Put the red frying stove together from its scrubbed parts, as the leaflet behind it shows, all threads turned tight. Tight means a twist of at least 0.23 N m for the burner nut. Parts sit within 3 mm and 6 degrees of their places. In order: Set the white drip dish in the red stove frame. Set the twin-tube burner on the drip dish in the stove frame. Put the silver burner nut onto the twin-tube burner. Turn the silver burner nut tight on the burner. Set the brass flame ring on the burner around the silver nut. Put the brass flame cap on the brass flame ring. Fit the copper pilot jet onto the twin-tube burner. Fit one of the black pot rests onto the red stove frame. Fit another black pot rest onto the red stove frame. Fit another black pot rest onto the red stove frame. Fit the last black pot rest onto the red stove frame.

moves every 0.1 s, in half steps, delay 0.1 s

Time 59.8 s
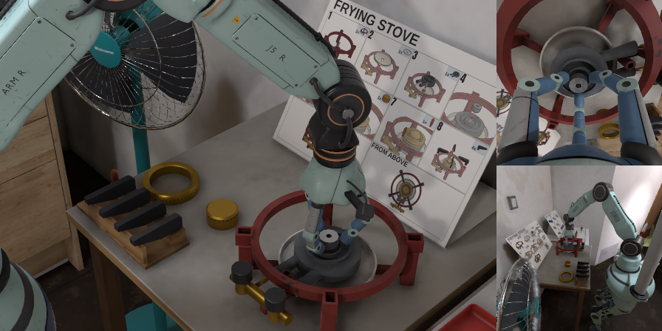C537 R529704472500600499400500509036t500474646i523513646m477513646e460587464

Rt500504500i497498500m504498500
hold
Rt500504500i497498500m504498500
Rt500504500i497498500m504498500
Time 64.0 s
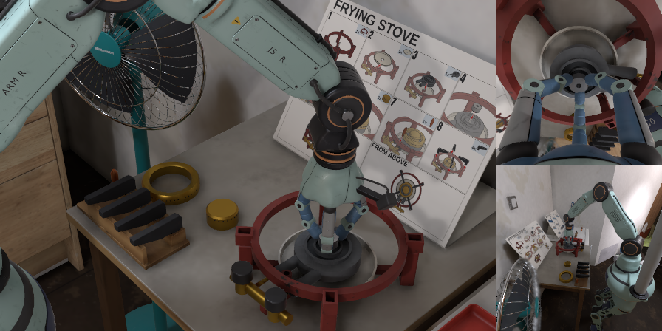C537 R529704472500600499406499465023t500480646i516509646m484510646e461587463

hold
Rt500512495i485492492m517489491
Rt500504499i495497498m506496498
Rt500499500i501500500m499500500
Rt500497500i503501500m497501500
Rt500496500i503502500m497502500
hold
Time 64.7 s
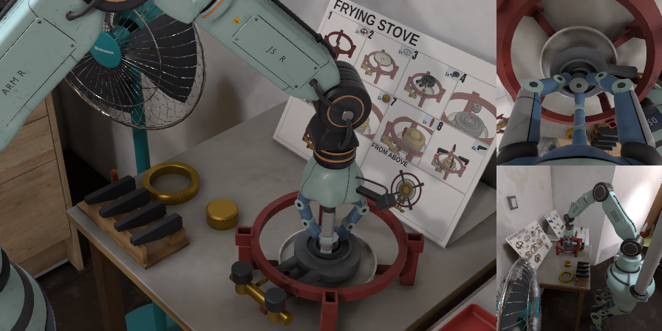C537 R529704472500600499406499465027t500477646i518510646m482511647e461587463

Rt500499500i503502500m497502500
Rm497501500
R500500500500492500500t500499500i502501500
R500500500500454500500
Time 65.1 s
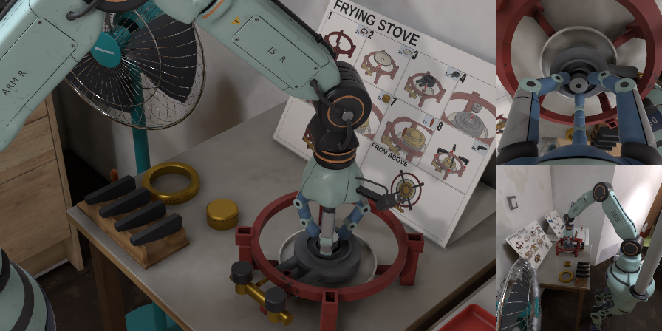C537 R529704472500600499406499465033t500475646i521512646m479513647e461587463

R500500500500412500500
R500500500500392500500
R500500500500390500500
R500500500500390500500
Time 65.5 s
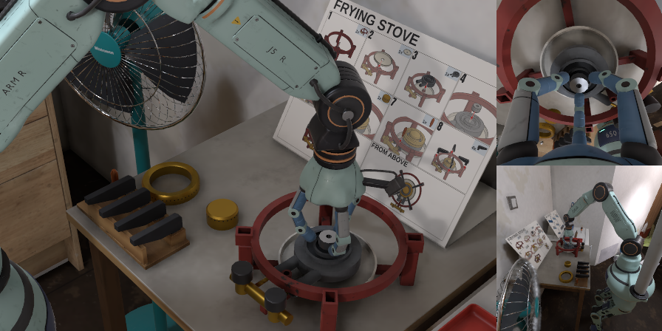C537 R529704472500600499438499422036t500474646i522513646m478513647e461587463

R500500500500388500500
R500498500500388500500
R500498500500388500500
R500500500500388500500
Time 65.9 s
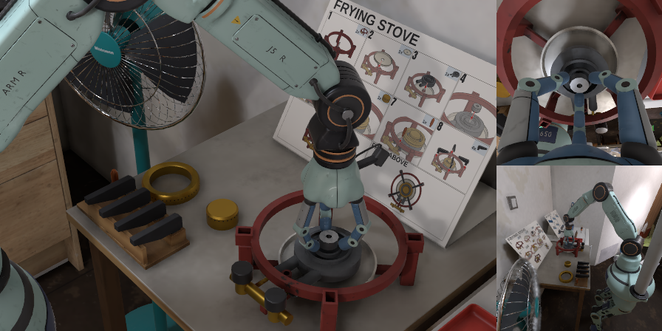C537 R529704472500600498516498401036t500474646i522513646m478513647e461587464

R500502500500388502500
R500500500500390502500
R500500500502388500500
R500500500502388500500
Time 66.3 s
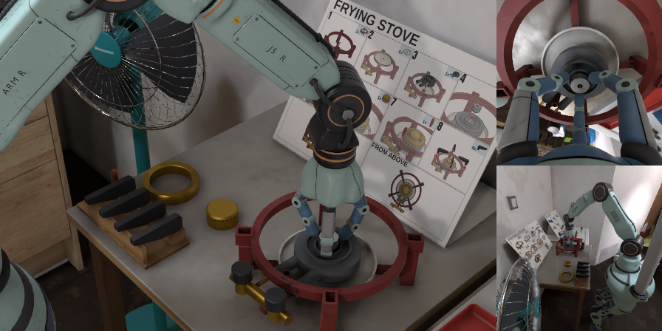C537 R529704472500600498584499445036t500474646i522513646m478513647e461587464

R500500500500388500500
R500500500500388500500
R500500500500388500500
R500500500500388500500
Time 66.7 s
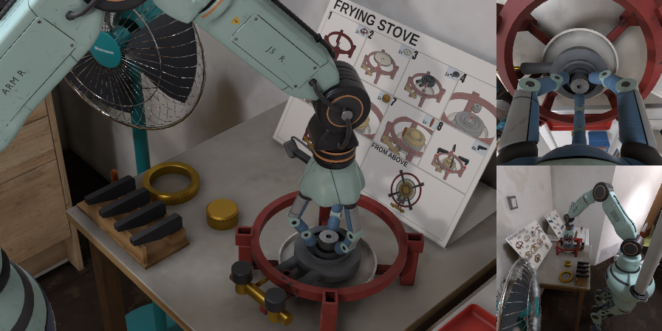C537 R529704472500600499597500525036t500474646i522513646m478513647e460587463

R500500500500388500500
R500500500500390500500
R500500500500388500500
R500500500500388500500
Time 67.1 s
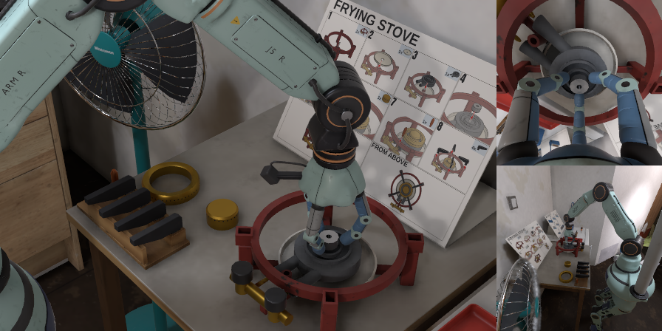C537 R529704472500600499546501589036t500474646i522513646m478513647e460587463

R500500500500390500500
R500500500500390500500
R500500500500390500500
R500500500500388500500
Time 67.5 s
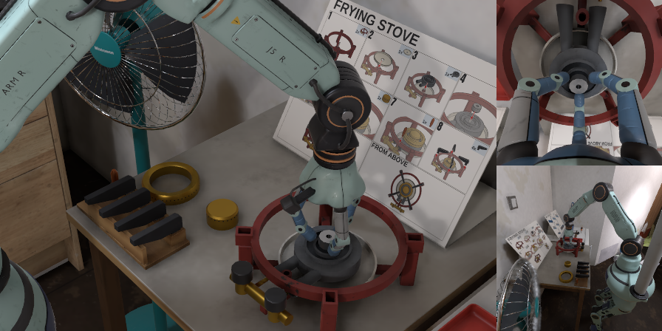C537 R529704472500600499466501594036t500474646i522513646m478513647e461587463

R500500500500388500500
R500500500500388500500
R500500500500398500500
R500500500500436500500
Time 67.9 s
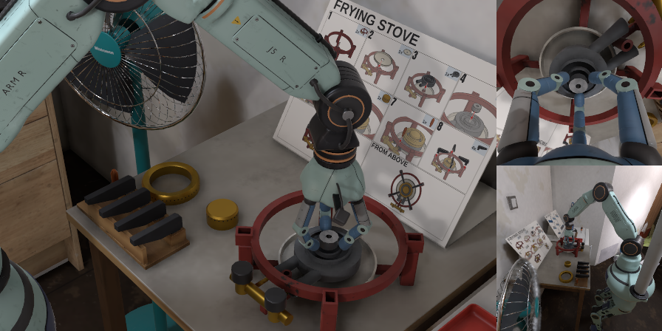C537 R529704472499600499407500537036t500474646i522513646m478513647e461587463

R500500500500476500500
hold
hold
Rt500504501i496498501m505497500
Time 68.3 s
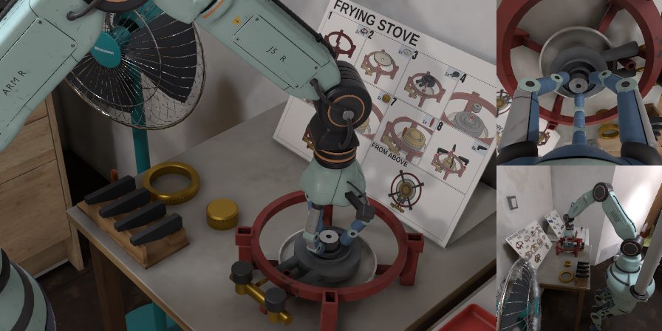C537 R529704472499600499400500509036t500474646i522513646m478513647e461587464

hold
Rt500505500i496498500m505497500
Rt500506500i495497500m505497500
Rt500502500i495497500m505497500
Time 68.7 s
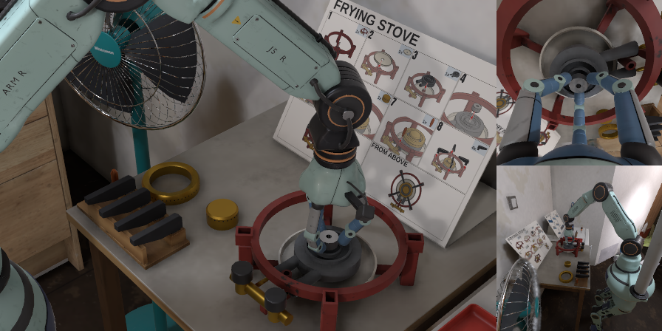C537 R529704472499600499400500510027t500478647i519511647m482511647e461587463

Rt500504498i495497498m505497498
Rt500511494i487492492m513492492
Rt500518491i480488487m520488487
R500500500500508500500t500519491i478487486m522487486
R500498500500546500500
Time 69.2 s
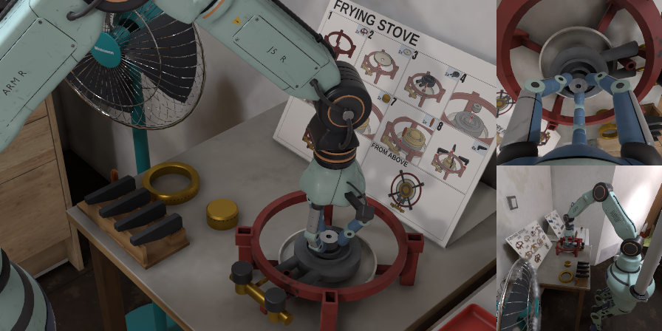C537 R529704472499600499400499510023t500479647i517510646m484509647e461587463

R500498500500586498500
R502498500500606498500
R500498500500612500500
R500498500500612500500
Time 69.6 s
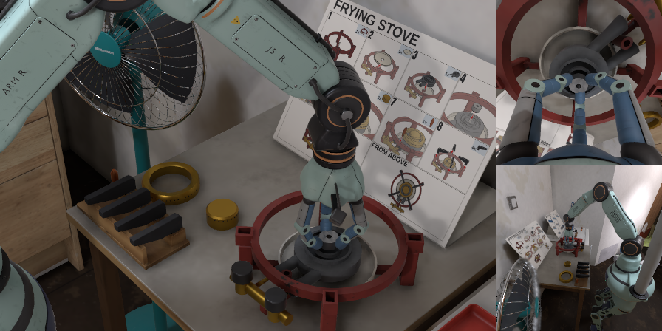C537 R529705472500600499419501559022t500480646i517510646m485510646e461587464

R500498498500612500500
R500498498500612500500m520485487
R500498498500612500500
R500498498500610500500
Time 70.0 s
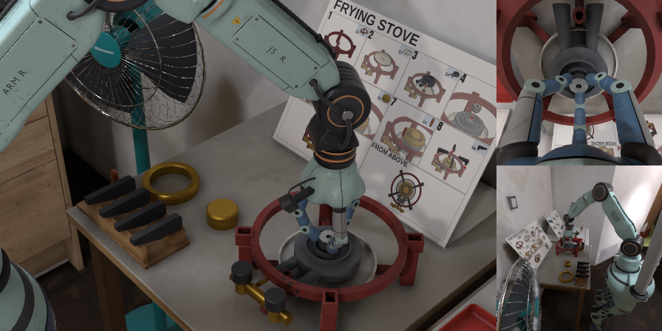C537 R529705472500600499490501600022t500480646i516510646m485510646e461587464

R498498498500612500500
R498498498500612500500
R498498498500610500500
R498498498500612500500
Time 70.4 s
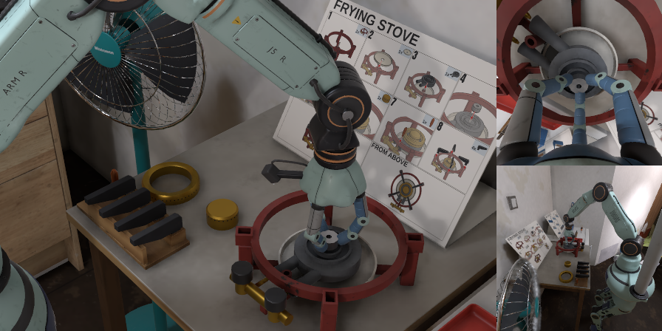C537 R529705472500600499567501574022t500480646i516510646m485510646e461587464

R498498498500612502500m519484486
R498498498500612502500
R498498500500612500500
R496498501500612500500
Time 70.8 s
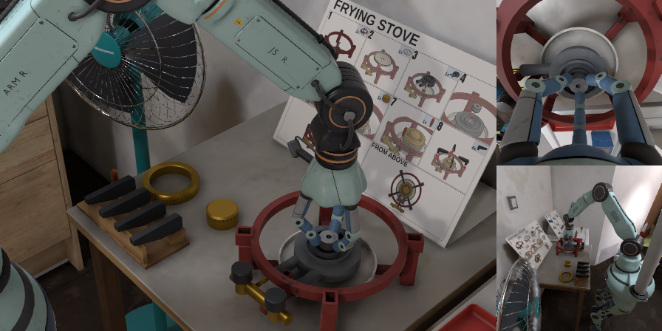C537 R529705472500600499600500500022t500480646i516510646m485510646e461587463

R496498501500612500500
R496498501500610500500
R496498501500612500500
R498498500500612500500
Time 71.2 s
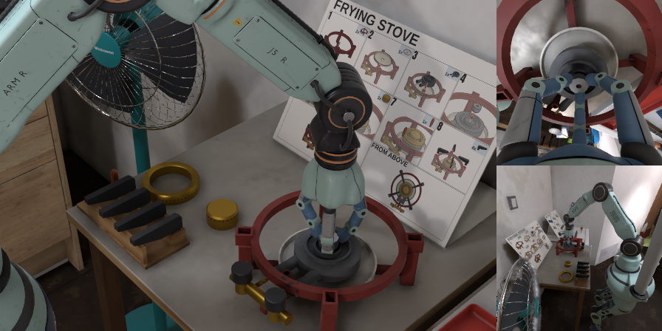C537 R529705472500600499568499426022t500480646i516510646m485510646e461587463

R498498502500612500500
R498498502500612500500
R498498502500612500500
R498498502500610500500
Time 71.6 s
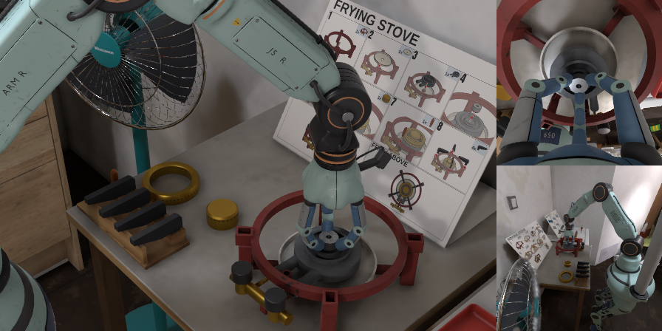C537 R529705472500600499491499400022t500480646i516510646m485510646e461587463

R498498502500610500500
R500498502500612500500m518483487
R500498502500604500500
R500498502500566500500
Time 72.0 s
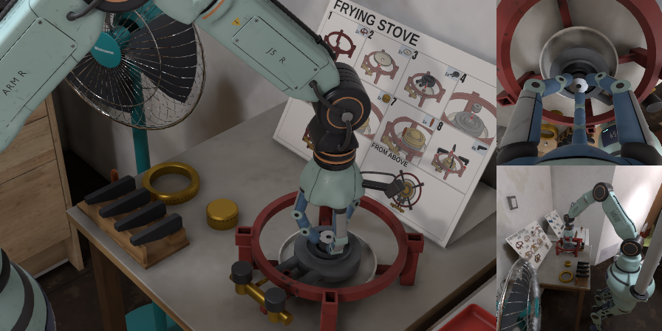C537 R529705472500600499420499440022t500480646i516510646m485510646e461587463

hold
hold
R500498502500500500500
hold
hold
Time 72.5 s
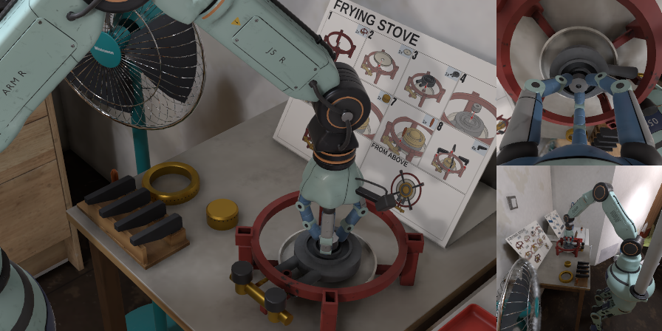C537 R529705472500600499406500466022t500480646i516510646m485510646e461587463

Rt500514494i484490491m515488491
Rt500505498i494496497m505495497
Rt500499500i501500500m499500500
Rt500497500i502502500m497501500
Rt500495500i503502500m496502500
R500500500t500494500i505503500m494503500
Rt500497500m495502500
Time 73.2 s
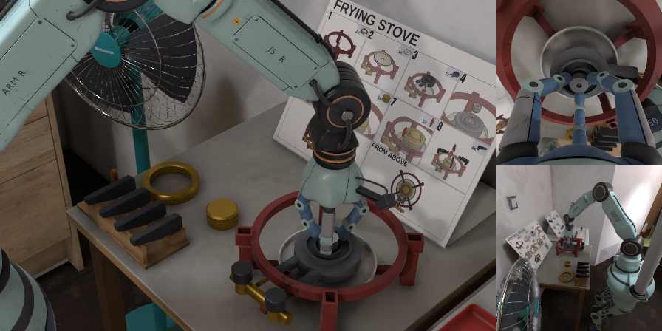C537 R529705472500600499406500465029t500476647i520512647m482511647e461587464

Ri502501500
R500500500500492500500
R500500500500454500500
R500500500500412500500
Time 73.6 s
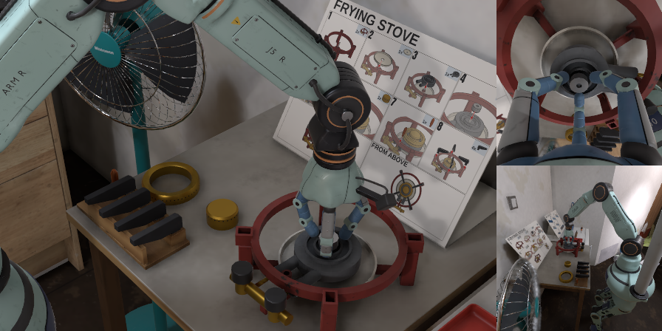C537 R529705472500600499407500463037t500473647i523514647m477513647e461587463

R500500500500392500500
R500500500500388500500
R500500500500390500500
R500500500500390500500
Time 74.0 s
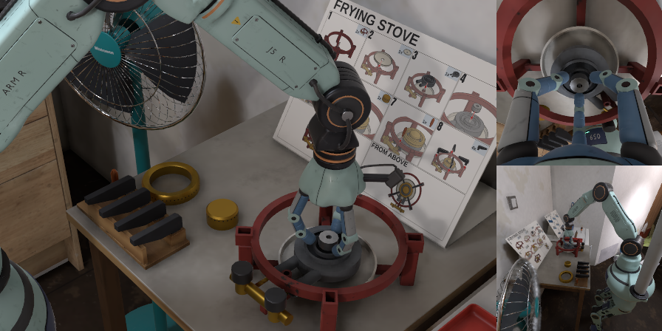C537 R529705472500600499455499410037t500473647i523514647m477513647e461587464

R500500500500388500500
R500500500500388500500
R500500500500388500500
R500500500500390502500
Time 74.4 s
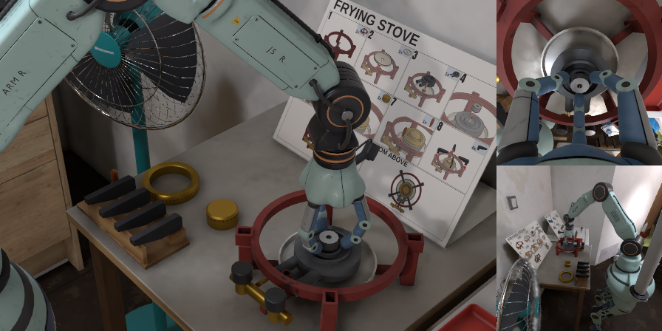C537 R529705472500600499536499407037t500473647i523514647m477513647e461587464

R500500500500388502500
R500500500500388500500
R500500500500388500500
R500500500500390500500
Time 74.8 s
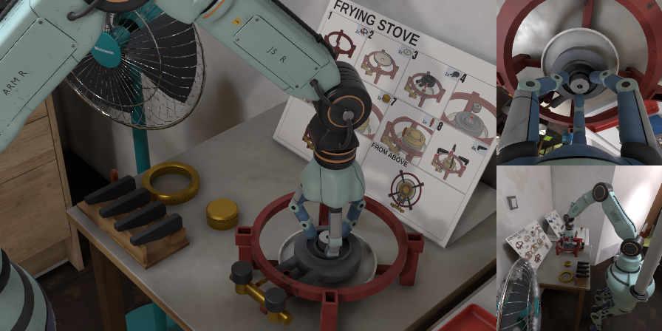C537 R529705472500600499593500464037t500473647i523514647m477513647e461587464

R500500500500388500500
R500500500500388500500
R500500500500388502500
R500500500500390502500
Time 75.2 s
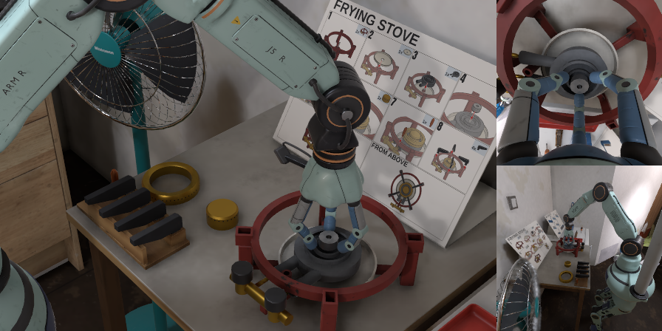C537 R529705472500600499589501545037t500473647i523514647m477513647e461587464

R502500500500390500500
R500500500500390500500
R500500500500390500500
R500500500500388500500
